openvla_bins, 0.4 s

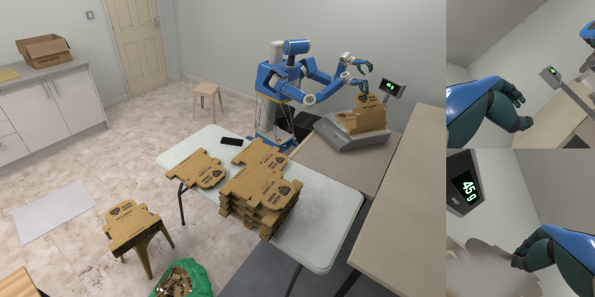R 1014 -394 1714, 22 94 -26, 15 -30 -94, 0, tips 15 37 125, 22 48 125, 3 49 126. L 1152 -611 1940, 47 88 0, -45 24 86, 32, tips 15 -23 124, 21 -70 125, 4 -70 125. Base. Camera 1832, 0 -78 -63

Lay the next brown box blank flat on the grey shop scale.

115 140 197 127 128 128 0 128 128 128 128 128 128 128 128 128 128 128 128 128 128 128 86 128 128 128 128 128 128 128 128 128 128 128 128
